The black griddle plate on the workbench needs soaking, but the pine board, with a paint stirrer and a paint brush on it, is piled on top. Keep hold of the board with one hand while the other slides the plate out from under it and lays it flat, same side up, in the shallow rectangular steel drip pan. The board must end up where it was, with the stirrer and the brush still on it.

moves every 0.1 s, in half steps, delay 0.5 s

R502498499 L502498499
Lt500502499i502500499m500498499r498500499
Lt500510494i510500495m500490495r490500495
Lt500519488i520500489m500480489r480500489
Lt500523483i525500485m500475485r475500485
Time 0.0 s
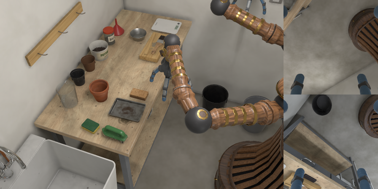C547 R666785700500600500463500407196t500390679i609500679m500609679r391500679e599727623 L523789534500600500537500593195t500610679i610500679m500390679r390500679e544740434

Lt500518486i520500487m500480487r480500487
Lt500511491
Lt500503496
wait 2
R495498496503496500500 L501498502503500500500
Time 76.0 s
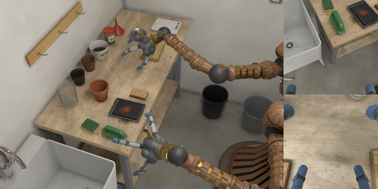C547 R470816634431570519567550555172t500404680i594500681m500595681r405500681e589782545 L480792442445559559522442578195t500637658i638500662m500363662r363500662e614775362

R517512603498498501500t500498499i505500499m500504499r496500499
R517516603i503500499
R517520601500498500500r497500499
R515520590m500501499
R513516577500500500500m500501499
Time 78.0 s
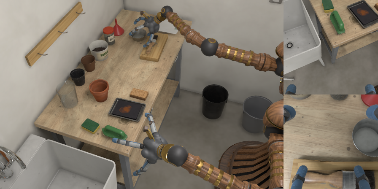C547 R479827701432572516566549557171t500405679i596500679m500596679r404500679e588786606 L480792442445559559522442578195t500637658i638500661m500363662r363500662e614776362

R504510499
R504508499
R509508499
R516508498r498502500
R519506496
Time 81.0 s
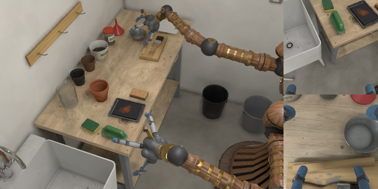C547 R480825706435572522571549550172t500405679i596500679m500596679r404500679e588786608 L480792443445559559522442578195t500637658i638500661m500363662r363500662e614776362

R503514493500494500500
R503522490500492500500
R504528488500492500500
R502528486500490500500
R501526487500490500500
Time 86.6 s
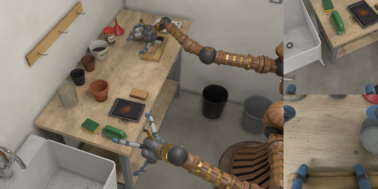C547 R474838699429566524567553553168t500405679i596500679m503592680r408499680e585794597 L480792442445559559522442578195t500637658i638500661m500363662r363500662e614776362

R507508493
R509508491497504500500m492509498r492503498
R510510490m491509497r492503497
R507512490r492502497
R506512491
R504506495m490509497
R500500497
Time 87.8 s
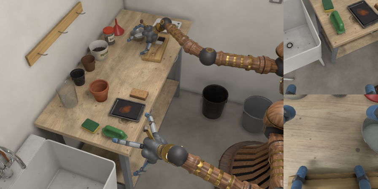C547 R475838696430567524568552553172t500405679i596500679m501596678r403501678e584794594 L480792442445559559522442578195t500637658i638500661m500363662r363500662e614776362

R530440501500502503500t500496500i504500500m508497502r500499501
R550448499i504500500
R571454496501502504500t500497500i504500500m503500501r497500500
R583458493501502504500t500496500i505500500m501503500r496500500
R587458492502502503500t500498500i502500500m500501500r498500500
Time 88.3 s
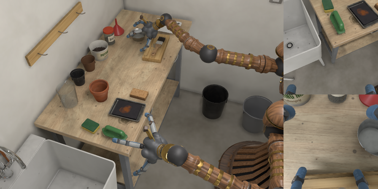C547 R476828697430567525568552551180t500404679i596500679m492603677r401501678e585789594 L480792442445559559522442578195t500637658i638500661m500363662r363500662e614776362

R590460493502502503500t500494500i505500500m500505500r494500500
R590460493501502504500t500499500i501500500m500502500r499500500
R587462492501502504500t500494500i506500500m500507500r494500500
R584462494502502503500i505500500r496500500
R570470495502502503500e510472476
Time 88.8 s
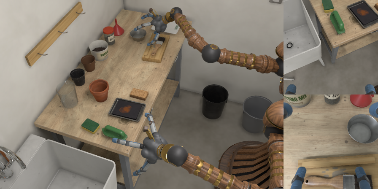C547 R493815695428563527567555551184t500398679i602500679m500602679r398500679e586779583 L480792442445559559522442578195t500637658i638500662m500363662r363500662e614776362

R549478497
R527490500
hold
hold
R503498500
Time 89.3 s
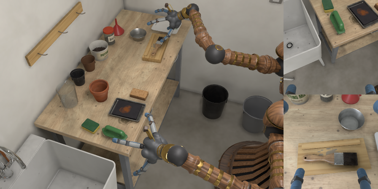C547 R516804693425559530565557551196t500391679i609500679m500609679r391500678e588771571 L480792442445559559522442578195t500637658i638500662m500363662r363500662e614776362

R504500499
R502514496
R501534492
R501554484498502501500
R499570478
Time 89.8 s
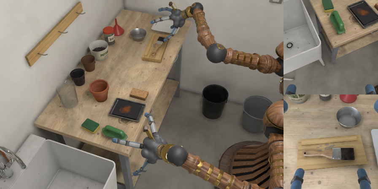C547 R521802693425559530565557551196t500391679i610500679m500610679r391500678e589767569 L480792442445559559522442578195t500637658i638500661m500363662r363500662e614775362

R498576477
R501576477e492544471
R501576477500502500500e494538475
R502572482
R500558486
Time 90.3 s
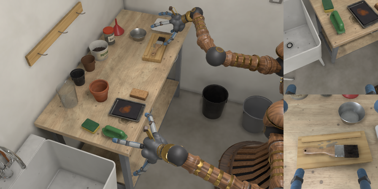C547 R520811690425559530565557550196t500391679i610500679m500610679r391500678e588771566 L480792442445559559522442578195t500637658i638500662m500363662r363500662e614775362

R497546492
R496532501
R493524505
R490512507
R487502506
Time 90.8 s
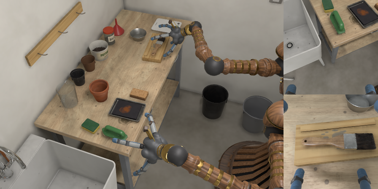C547 R520832683425559531566557549196t500391679i610500679m500610679r391500678e586782559 L480792442445559559522442578195t500637658i638500661m500363662r363500662e614775362

R487498506e499500508
R486498508e499500508
R484498509r501499501e499504508
R486500508e499504506
R493498505r504498502
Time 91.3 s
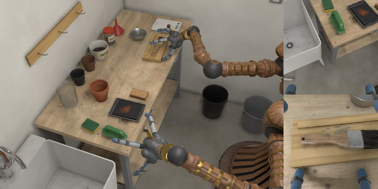C547 R517839684425559531566557549196t500391679i610500679m500610679r391500678e585788559 L480792442445559559522442578195t500637658i638500661m500363662r363500662e614775362

R504494502
R517482500r506498502
R529468499r505498502
R530446504r502500501
R525428512r499501500
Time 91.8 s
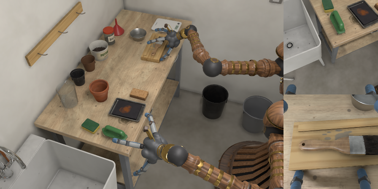C547 R513839685426560530566557549196t500391679i610500679m500610679r387501677e585787562 L480792442445559559522442578195t500637658i638500661m500363662r363500662e614776362

R520416518500498500500e509452516
R517412520e509448520
R517412520e511452519
R517416517
R515432514500498500500
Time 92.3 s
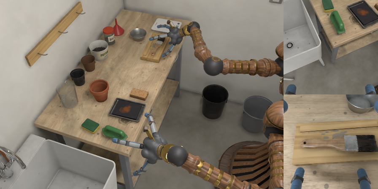C547 R518830685425559531566557549196t500391679i610500679m500610679r392499680e586784561 L480792442445559559522442578195t500637658i638500662m500363662r363500662e614776362

R511450512t500499500
R507474507
hold
hold
hold
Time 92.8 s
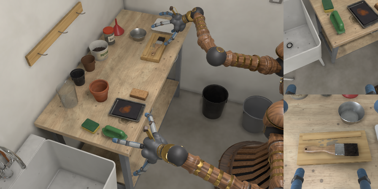C547 R522806690425559531565557550196t500391679i610500679m500610679r391500679e589770566 L480792442445559559522442578195t500637658i638500661m500363662r363500662e614776362

hold
hold
R501500502
hold
R503500500
hold
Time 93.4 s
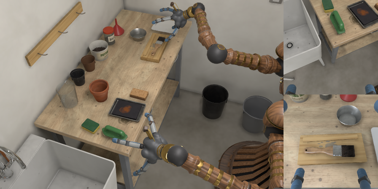C547 R523802691425559530565557550196t500390679i610500679m500610679r391500679e590767567 L480792442445559559522442578195t500637658i638500661m500363662r363500662e614776362

hold
hold
hold
hold
hold
hold
